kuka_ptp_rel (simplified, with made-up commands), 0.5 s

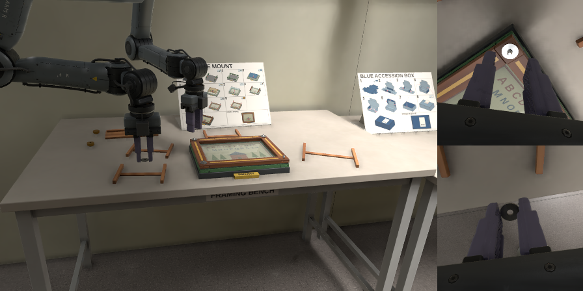R joints -26 15 -33 118 49 -87 47, 220 -170 98, 0 0 -100, 87 50 0, 21. L joints -22 13 -30 115 13 -89 5, 253 129 97, 0 0 -100, 26 97 0, 34. Torso joints 638. Base. Camera 680 -946 485, -28 89 -37, 95 31 3

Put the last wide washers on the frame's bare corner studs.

R: PTP_REL {A1 -0.01, A2 -0.01, A3 -0.07, A4 -0.02, A5 0.02, A6 0.03, A7 0.04}
R: GRIP(11.6)
L: PTP_REL {A1 -0.07, A2 0.03, A3 0.05, A4 0.04, A5 -0.01, A6 0.01, A7 -0.03}
SET_base({forward -3.4, left -1.3, turn_left 1.55})
